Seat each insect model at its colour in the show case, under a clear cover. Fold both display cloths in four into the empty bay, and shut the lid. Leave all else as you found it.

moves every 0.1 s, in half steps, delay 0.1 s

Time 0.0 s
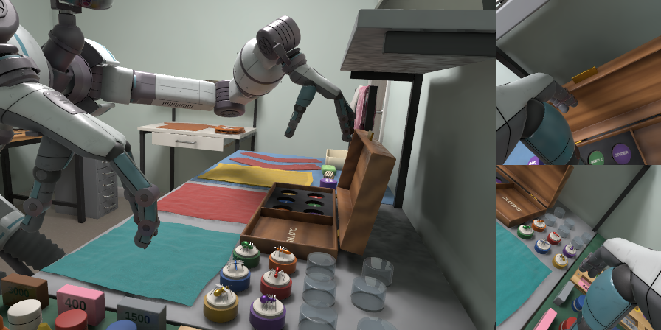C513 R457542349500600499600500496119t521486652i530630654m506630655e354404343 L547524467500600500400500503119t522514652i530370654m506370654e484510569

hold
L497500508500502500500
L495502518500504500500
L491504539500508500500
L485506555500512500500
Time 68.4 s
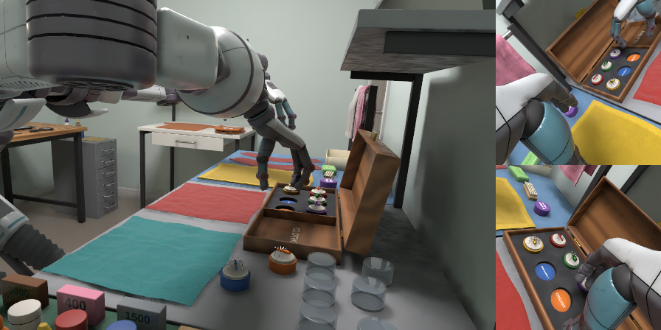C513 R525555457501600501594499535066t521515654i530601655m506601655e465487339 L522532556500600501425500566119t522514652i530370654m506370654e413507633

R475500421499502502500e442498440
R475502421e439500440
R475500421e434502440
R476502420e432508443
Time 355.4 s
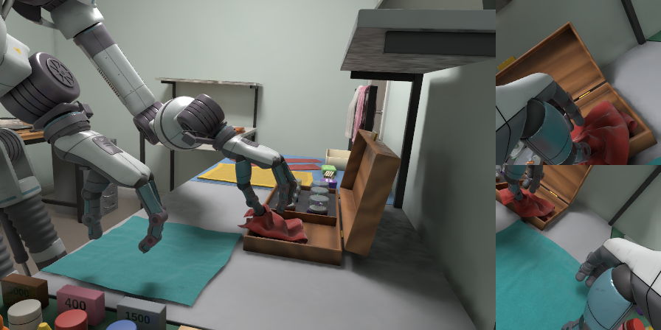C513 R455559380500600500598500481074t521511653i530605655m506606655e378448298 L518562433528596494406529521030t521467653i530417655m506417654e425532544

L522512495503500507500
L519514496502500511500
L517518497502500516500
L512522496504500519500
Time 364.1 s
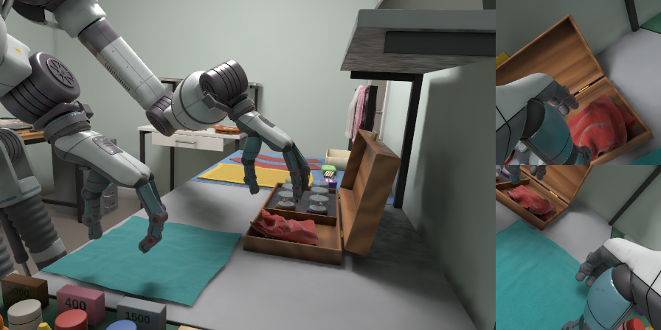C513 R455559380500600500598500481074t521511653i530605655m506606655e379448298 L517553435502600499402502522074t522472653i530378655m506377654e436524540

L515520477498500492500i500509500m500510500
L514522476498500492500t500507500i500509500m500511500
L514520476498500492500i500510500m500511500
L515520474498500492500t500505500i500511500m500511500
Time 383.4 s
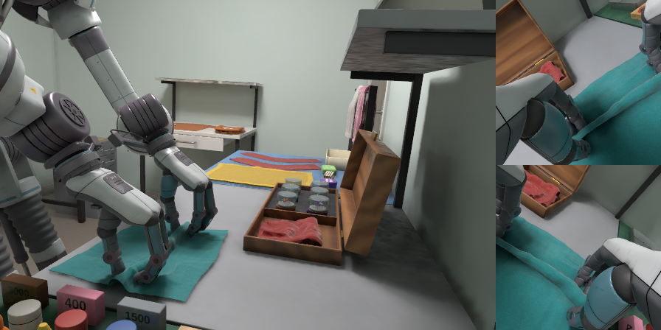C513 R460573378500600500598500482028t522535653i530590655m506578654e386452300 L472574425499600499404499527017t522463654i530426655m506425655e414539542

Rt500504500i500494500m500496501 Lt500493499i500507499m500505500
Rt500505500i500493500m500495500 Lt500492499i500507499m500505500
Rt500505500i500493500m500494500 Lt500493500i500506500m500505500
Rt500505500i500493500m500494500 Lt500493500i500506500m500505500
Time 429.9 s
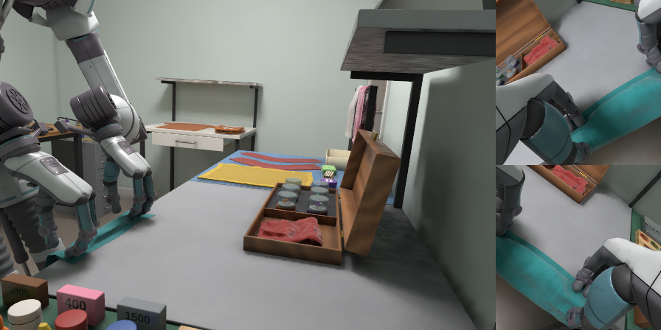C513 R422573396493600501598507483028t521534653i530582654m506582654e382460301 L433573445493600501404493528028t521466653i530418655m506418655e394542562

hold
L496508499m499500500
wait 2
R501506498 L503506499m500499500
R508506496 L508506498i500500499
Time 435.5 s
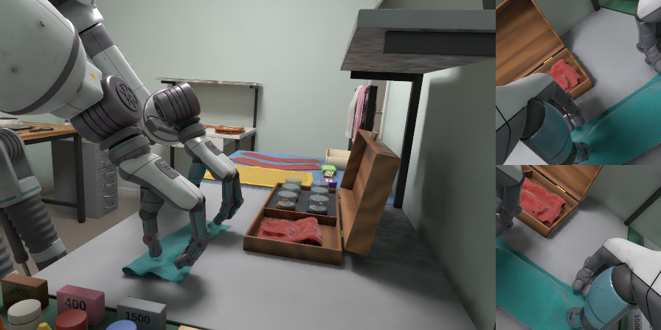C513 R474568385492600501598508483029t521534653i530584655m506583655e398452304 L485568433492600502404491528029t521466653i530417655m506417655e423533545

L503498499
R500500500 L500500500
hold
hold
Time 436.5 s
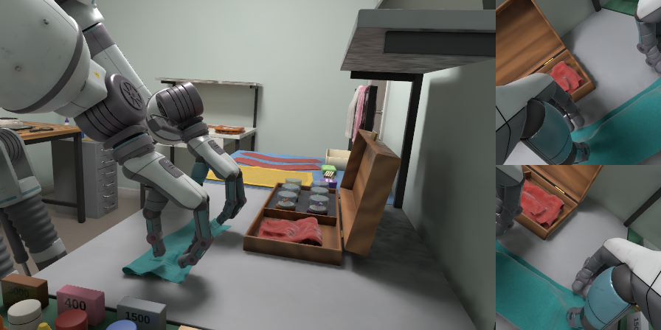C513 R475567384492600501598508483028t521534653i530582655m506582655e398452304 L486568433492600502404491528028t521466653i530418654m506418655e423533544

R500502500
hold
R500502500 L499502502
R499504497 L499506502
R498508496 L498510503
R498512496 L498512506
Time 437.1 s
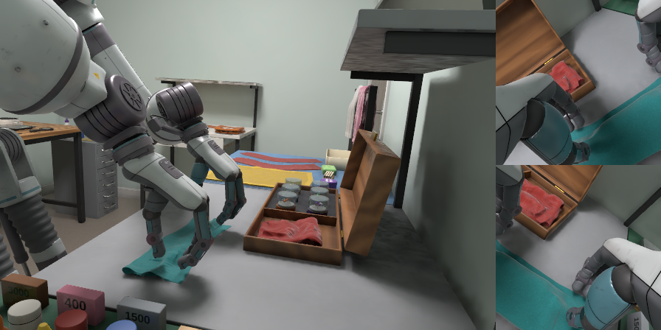C513 R475568384492600501598508483028t521534653i530582655m506582655e398452304 L486568433492600502404491528028t521466653i530418654m506418655e423533545

R496514495 L497514508
R496516495 L497516508
R496518495 L496518507
R496518499 L495516504
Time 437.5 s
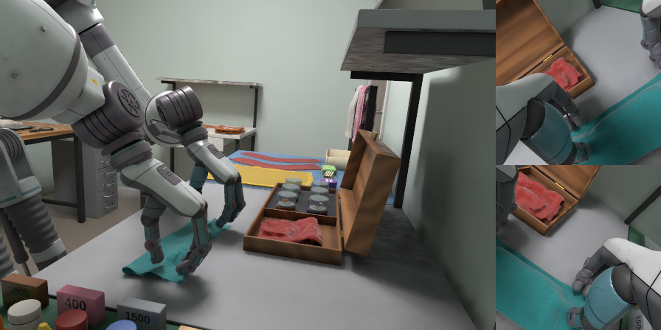C513 R475570383492600501598508483028t521534653i530582655m506582655e398453304 L485571434492600502404491528028t521466653i530418654m506418655e422534546

R496514499e509500504 L494514501
R497510501e508498503 L497512501
R498510499 L499508502
L499508502
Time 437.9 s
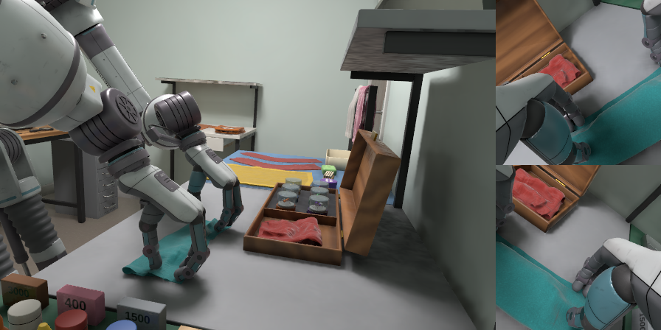C513 R474573383492600501598508483028t521534653i530582655m506582655e399454305 L485573435492600502404492528028t521466653i530418654m506418655e420534546

hold
Ri500501500 Li500500501
hold
Rm500501500
R493508500 L494508501m499499500
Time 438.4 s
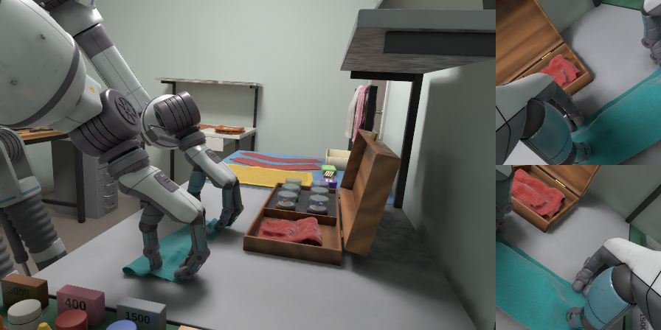C513 R474573383493600501598507483027t521534653i530582654m506582654e399454305 L485573435492600502404492528028t521466653i530418655m506418655e420534547

R487508501 L489508502i500499500
R479508503 L481508504e497500508
R472508506m499501500 L474508507
R467508507 L468508508m501500500
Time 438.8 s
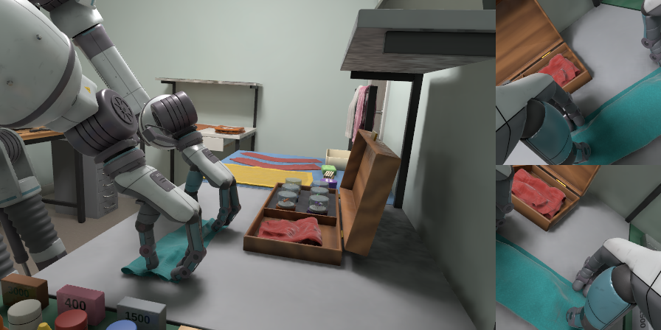C513 R472573384493600501598507483028t521534653i530583654m506582654e398454304 L482573435493600502404492528029t521466653i530417655m505417654e419534548

R464508507 L467508507m501501500
R465508506 L466508508
R465508506 L466508508
R465508506499500504500m501500501 L466508508
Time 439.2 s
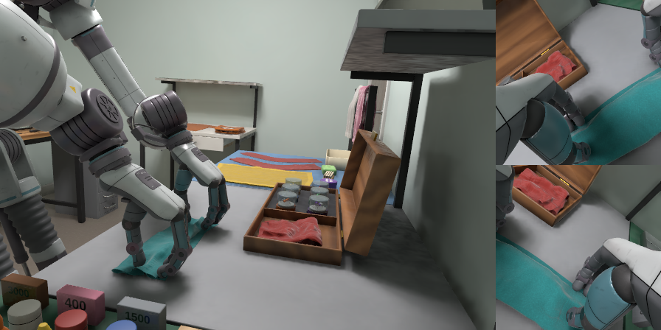C513 R466573385493600501598507483029t521534653i530583654m505583654e395455303 L476573437493600502404492528028t521466653i530417655m506418654e417536550

R464508507i500499501 L467508507
R464508507m501499501 L467508507
R464508507 L466508508i500501500
R462510506e494500498 L466508508e490502512
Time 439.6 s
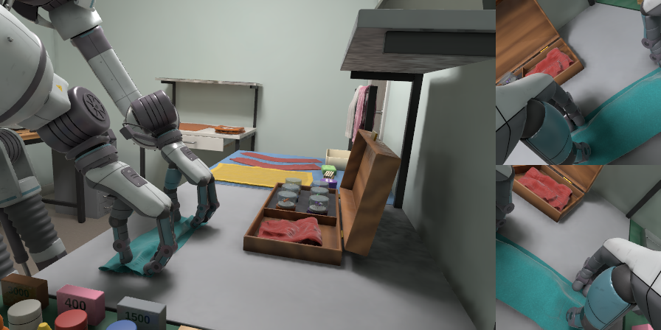C513 R460572386493600501598507483028t521534653i530583655m506583655e392455303 L470573438493600502404493528028t521466653i530417655m506418654e413537552

R462510506 L466508508
R465510506m499500500 L467508507
R465510506m499500499 L467508507
R462510506i501499499 L466508508
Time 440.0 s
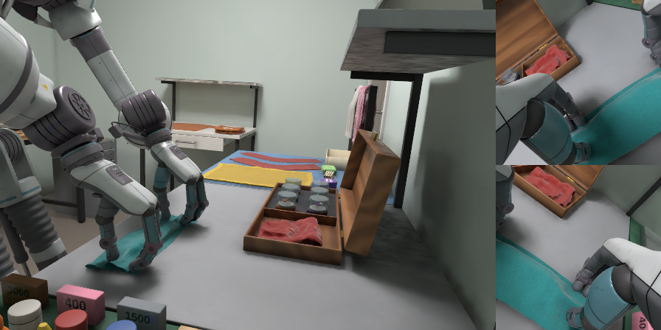C513 R453573388493600501598507483028t521534653i530583655m506582655e390455302 L464573439493600502404492528028t521466653i530418654m506418654e410537555

R462510506 L466508508m500499500
R464508507 L466508508
R465506506 L466508508
R465506506 L467508507m499500500
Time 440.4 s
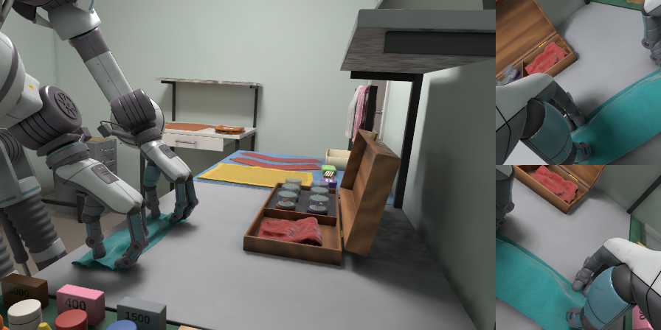C513 R447573389493600501598508483027t521534653i531582654m505582654e388456301 L457573441493600502404492528028t521466653i530418654m506417654e407539557

R467506507m501501501 L470508506
R475506505i499500501e500500500 L472508506i500500501e493500507
R482506502e503500502 L479508506
R487508501
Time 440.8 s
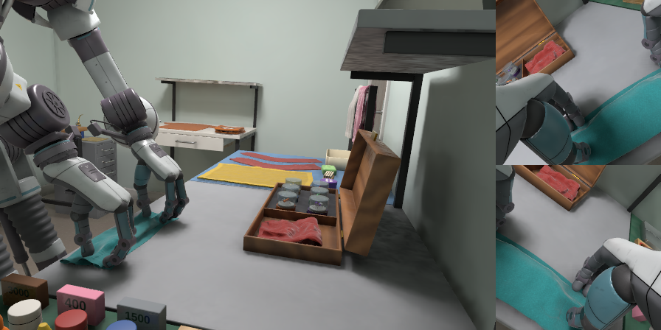C513 R441573390492600501598508483028t521534653i530582655m506583655e386457301 L452573442493600502404493528029t521466653i530418655m505417654e404539558

R493508500 Lm501500500
hold
Li500500499
Rm499499500
R496508499i500500499m499499499 L494508501
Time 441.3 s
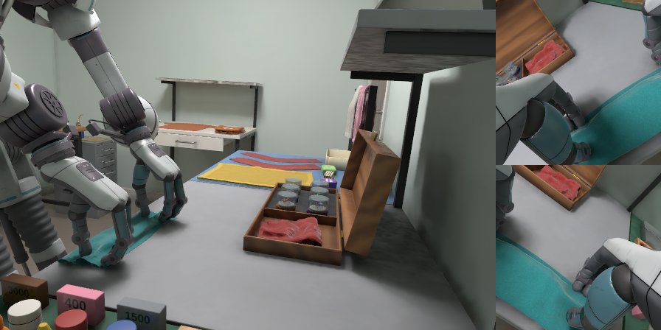C513 R441573391493600501598508483028t521534653i530582655m506583655e386456301 L451573442493600502404492528028t521466653i530418655m506417654e404539559

R490508501 L492508502
R484508502 L486508503
R481506504 L481508504
R476506503 L475506505
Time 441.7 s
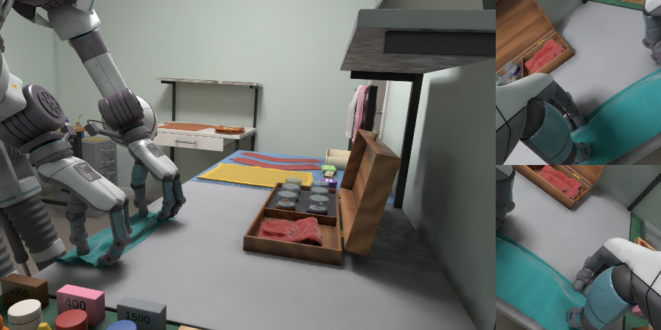C513 R439573391492600501598508483028t521534653i530582654m505582654e385457301 L450573442492600502404492528029t521466653i530418654m506417654e403539559

R472506506 L472506506502500504500i501500501
R471506505i501500501 L472506506m499500500
R472506506501500503500 L472508506
R471506505 L472508506
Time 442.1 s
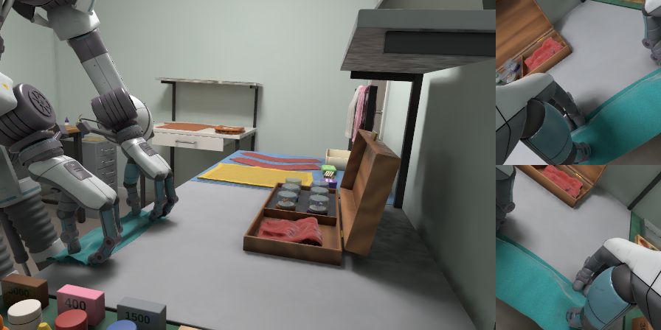C513 R434573392492600501598508483028t521534653i530583654m505582654e384457300 L445573443492600502404492528029t521466653i530418655m506417654e400540560

R470508506499500504500 L472508506
R471508505i500499500 L474508507i499501500m501500500
R471508505 L473508508
R471508505i499499500e502502501 L471508507502502504500e493500507
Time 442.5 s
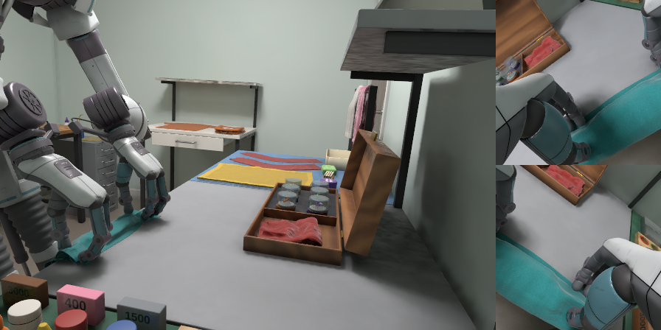C513 R429573393492600501598508483028t521534653i530582655m505582654e382458300 L440573444492600502404492528028t521466653i530418655m506417654e397541561

R471508505 L471508507
R472508506 L474508507
R471506505499500504500 L475508505i500499500
R473506504 L476508503
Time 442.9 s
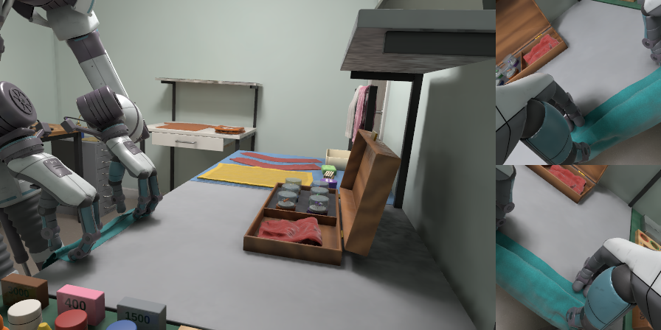C513 R424573395492600501598508483028t521534653i529582655m505582654e382458300 L435573446491600502405491528028t521466653i530418655m506417654e395541563

R480508501 L481508504
R487508501501500503500 L488508504
L493508503
Li501500500
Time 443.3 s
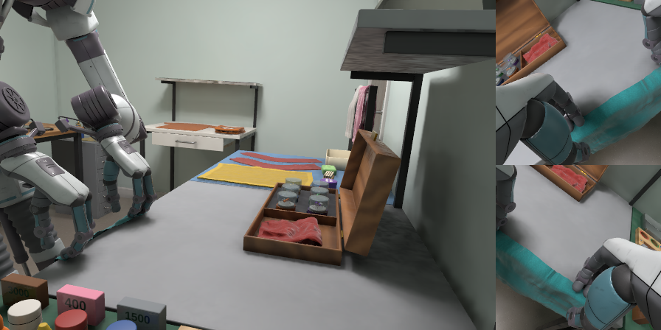C513 R421573395491600502598509483028t521534653i529582655m505582654e380459300 L432573446491600502405491529029t521466653i530418655m506417654e393541564

hold
Ri501500501
hold
hold
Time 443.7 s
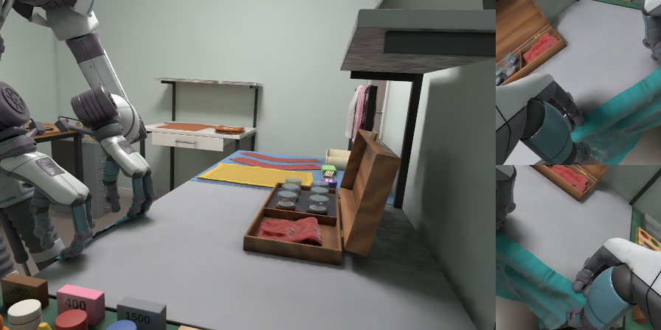C513 R421573395491600502598509483027t521534653i530582655m505582654e380459300 L432573446491600502405491529028t521466653i530418654m506417654e393541564

Ri501501500
Lm499500500
hold
hold
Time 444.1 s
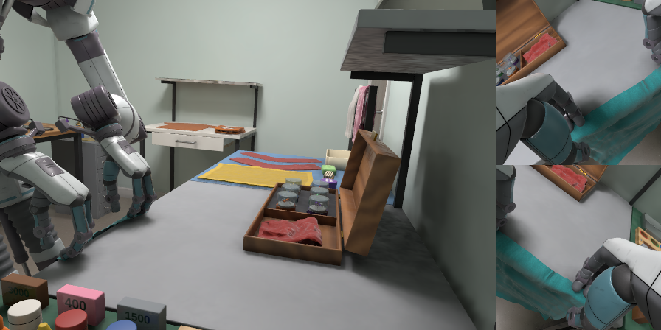C513 R421573395491600502598509483027t521534653i530581655m505582654e380459300 L432573446491600502405491528028t521466653i530418654m506417654e393541564

Li499499501
Ri500502500
hold
Lm501500500
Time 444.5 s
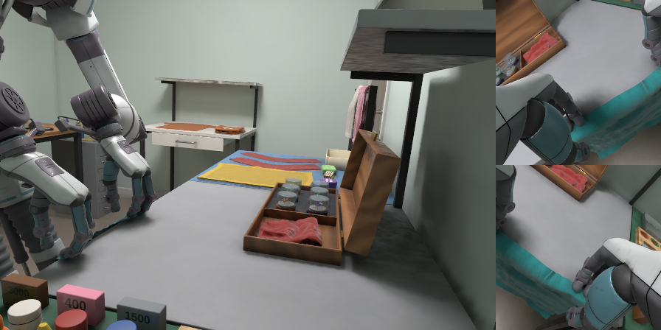C513 R421573395491600502598509483028t521534653i530582654m505582654e380459300 L432573446491600502405491529028t521466653i529418655m505417654e393541564

hold
Ri500501501
hold
Li501498500
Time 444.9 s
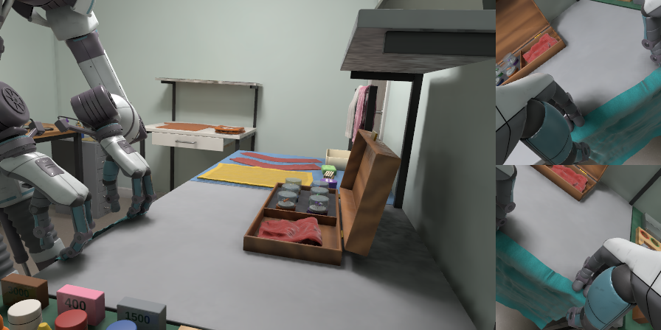C513 R421573395491600502598509483028t521534653i530582654m505582654e380459300 L432573446491600502405491529028t521466653i529418655m506417654e393541564

hold
Ri500502501
hold
hold
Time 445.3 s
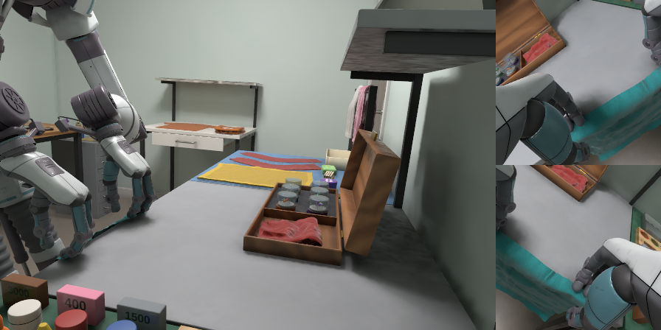C513 R421573395491600502598509483028t521534653i530582655m505582654e380459300 L432573446491600502405491529028t521466653i530418654m506417654e393541564

hold
Ri500502500
hold
Li500498501
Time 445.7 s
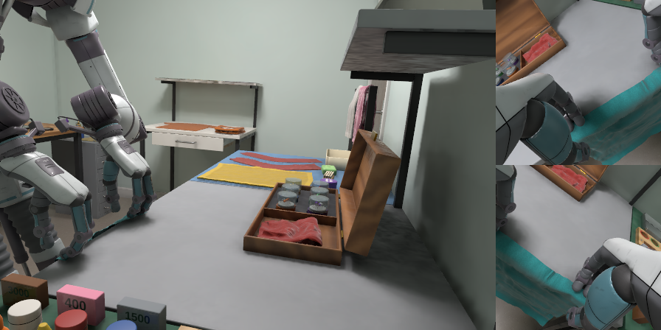C513 R421573395491600502598509483028t521534653i530582654m505582654e380459300 L432573446491600502405491529028t521466653i530418654m506417654e393541564

Ri500502501
hold
hold
hold
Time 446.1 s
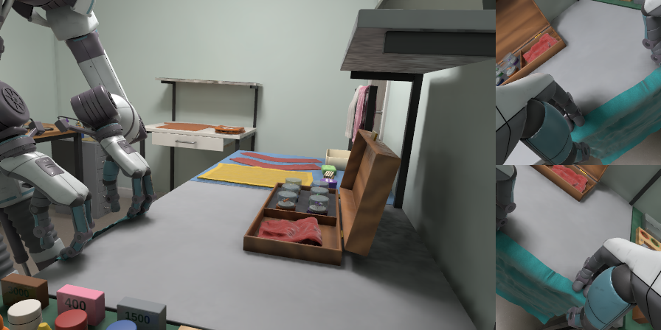C513 R421573395491600502598509483028t521534653i530582655m505582654e380459300 L432573446491600502405491529028t521466653i530418655m506417654e393541564

Li499498500
hold
Ri500503501
hold
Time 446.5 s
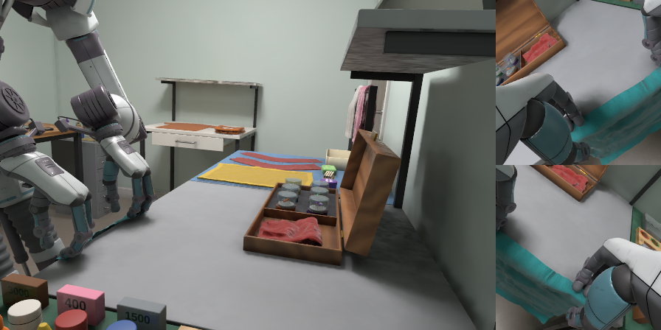C513 R421573395491600502598509483028t521534653i530582655m505582654e380459300 L432573446491600502405491529029t521466653i529418654m506417654e393541564

Li500499501
Lm499500500
Ri500503500
hold
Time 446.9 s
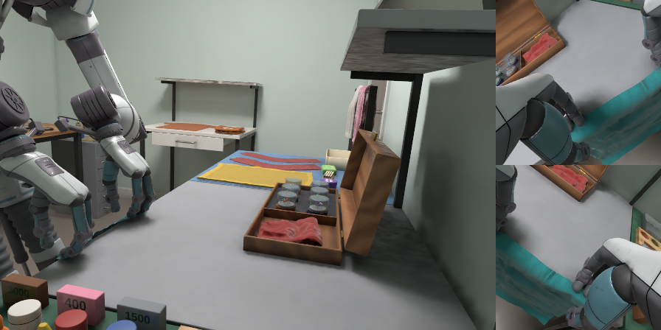C513 R421573395491600502598509483028t521534653i530582655m505582654e380459300 L432573446491600502405491529028t521466653i529418655m506417654e393541564

Li501498501
Lm501500500
R501506498 L502508501
R505506496i501502501 L504508501
R511508495 L511508498i500498500
R518506495 L517508497
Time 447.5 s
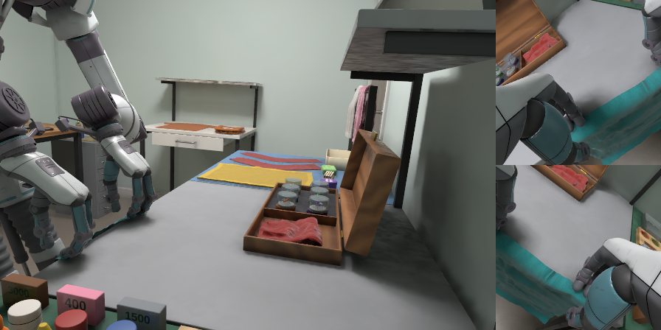C513 R421573395491600502598510483028t521534653i530582654m505582654e380459300 L432573446491600502405491529028t521466653i530419655m506417654e393541564

R523506494 L522508495i500496501
R527506492i500506502 L525506495i500494501
R527506492 L528506494m499499501e520496492
R525506490i500507502 L526506493i500493501e520496492
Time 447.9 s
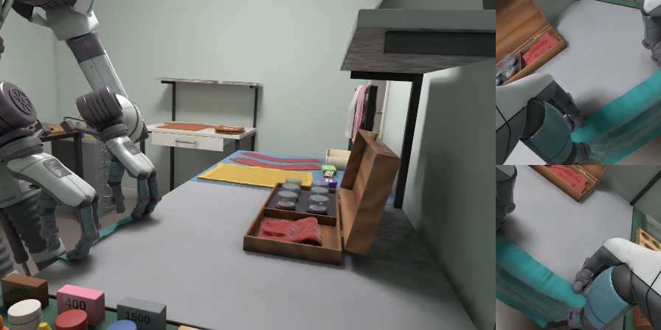C513 R425573394490600502598510484026t521534653i530579654m505581654e381458300 L436573445491600503405490529027t521466653i530421654m506418654e395541563

R527506492i500508502 L526506493i500493502e518496491
R527506492i500509502 L526508493
R527508492 L528508494
R527508492i500509502 L528508494
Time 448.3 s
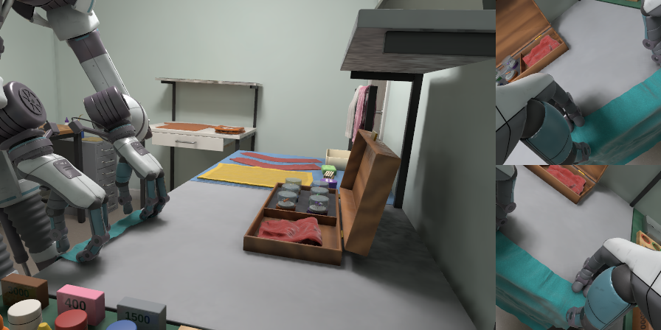C513 R430573393490600502598510484026t521534653i530580654m505582654e382458300 L441573444491600503405490529028t521466653i530419654m505418654e399540561

R525508490498500496500i500510502e514500504 L528508494499498497500i500493501
R524510492497500491500 L525510495498498492500m501499500
R523512491497500486500 L522512495497500486500
R524512492497502486500i500510502 L522510495496500485500
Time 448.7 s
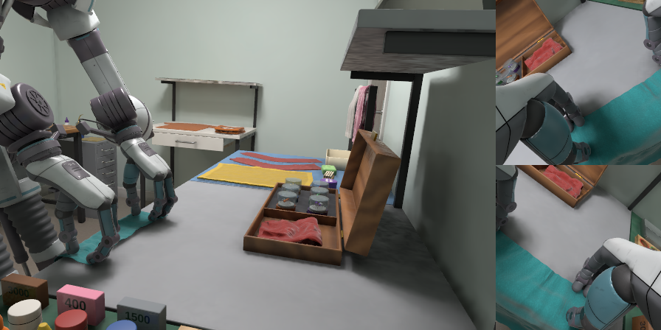C513 R435573392494600501598506484027t521534653i530581655m505582654e384457300 L446573443493600502404493528028t521466653i530418654m506418655e400540560

R524510492498502489500i500510501 L524510497498500489500
R526510493 L527508496499500494500
R527510492498500499500 L528510494
R527510492 L528510494
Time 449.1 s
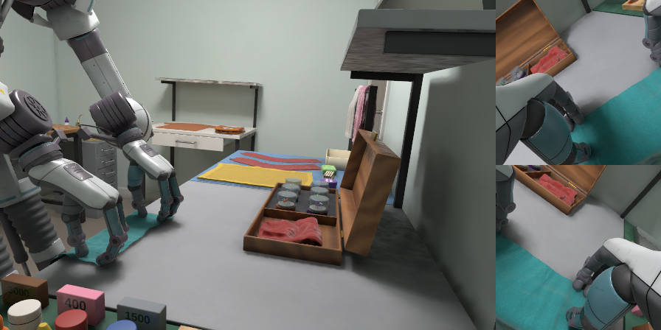C513 R439573391502600500599498483030t521533653i530587655m505582654e384459301 L450574442501600500404501528031t521467653i530414655m506417654e400540561

R524510492i500502501 L523510494t500498500i501500500
R519510493t500501500 L519510496i500501500e511496498
R513510494i500501501 L513510499i500502500
Ri501501501 Lt501493499i500505499m500502500
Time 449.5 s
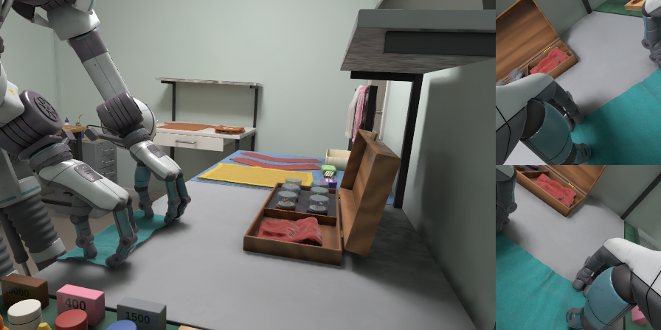C513 R443573390501600500599499483030t521533653i530585655m505582654e385458301 L454574441501600499404501528032t521468653i530414655m506417654e402539560

Rt500502500i501501500 L504510501t501489498i500507498m500503499
Lt501488498i500507498m500504499
R502510497t500503500 Lt501493498i500503499m500502499
Ri500501500 Lt500499500
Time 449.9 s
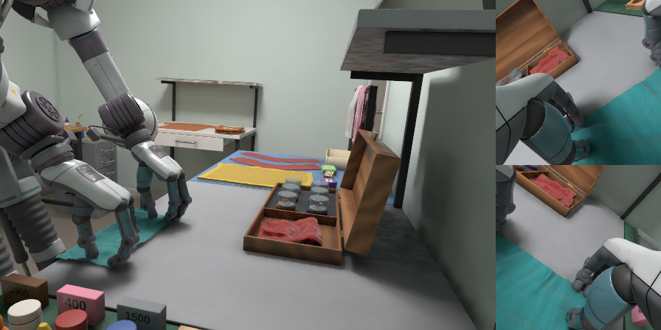C513 R444573390501600500599499483030t521532654i530584655m505582654e386458301 L455574441501600499404501528019t521460652i530421653m506420654e403539560

Lt500502501i500499501
Rt500503499i499500500 Lt500504501i500498501m500499501
Ri500499500 Lt500504501
Rt500504499
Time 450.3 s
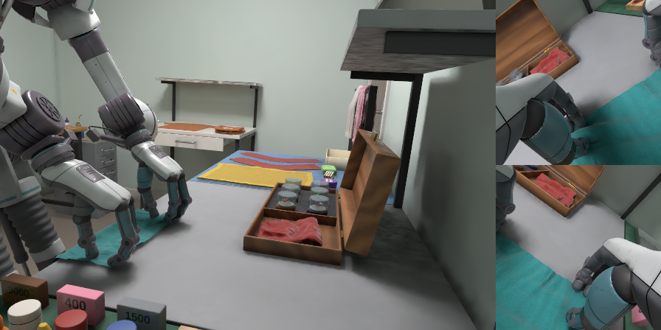C513 R444573390501600500599499483030t521533654i530584655m505582654e386458301 L455574441501600499404501528017t522459652i530422654m506421654e403539560

hold
Ri500499500 Lt500504501
Li500498500
R506508494t500502500 L506506499
R513508494 L514506497
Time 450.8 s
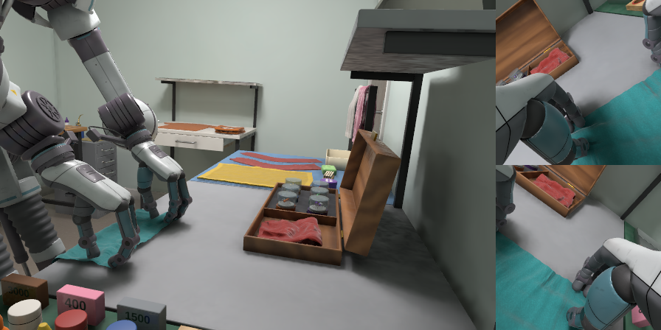C513 R444573390501600500599499483028t521534653i530583655m505582654e386458301 L455574441501600499404502528018t522459652i530420654m506421654e403539560

R522508493 L522506495
R530508491 L528508494i500500501
R534508489e518496505 L533508493
R537508488 L534508492t499503500i500499500m499497500
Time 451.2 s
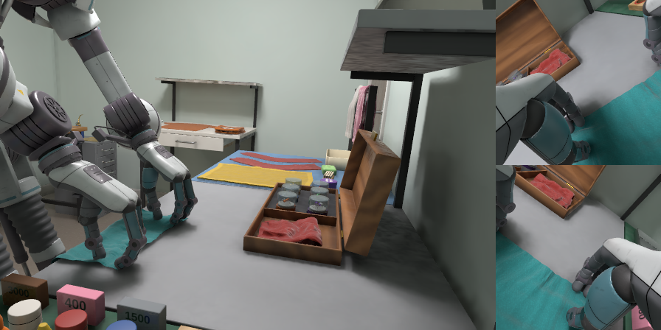C513 R448573389501600500599499483028t521533653i530582655m505582654e387458301 L459574440501600499404501528024t522464653i530419654m506420654e405538559

R537508488t501502500 L537508491i500498500
R538508489i499501500 L537508491m500498500
R537508491i499501499 L536508493t500500501e520494492
R535508490t501503499 L536508493t500499501
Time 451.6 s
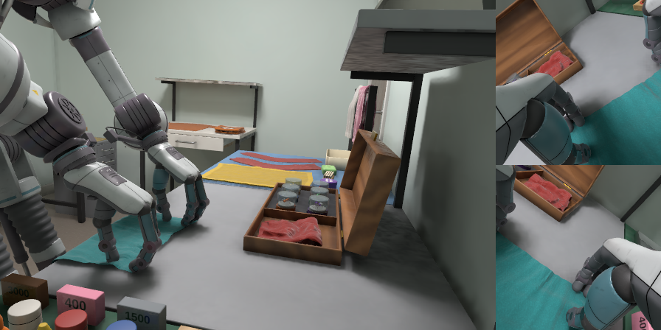C513 R455573388501600500599499483028t521533653i529582655m505582654e389457302 L466574439501600500404501528031t521469653i530418654m506418654e408538556

R537508488 L536508493t500497500
R538508489i501500501 L539510492t501495500
R538508489i501502501 L536510493t501494499
R535508490t500507499i500498500m501499500 L536508493501500498500
